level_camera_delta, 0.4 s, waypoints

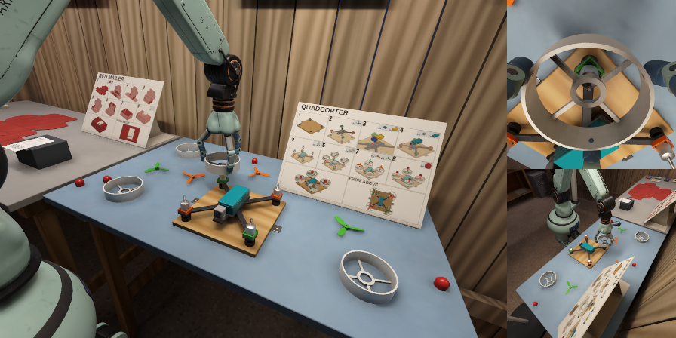R -72 296 648, 1 100 0, 99 -1 -11, 98, tips 0 -60 147, 47 27 147, -50 29 147. Base. Camera 406, 3 45 90, 100 -7 0

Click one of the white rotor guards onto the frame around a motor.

R500518499500497500485t500518499i479488497m522487498 B500500500
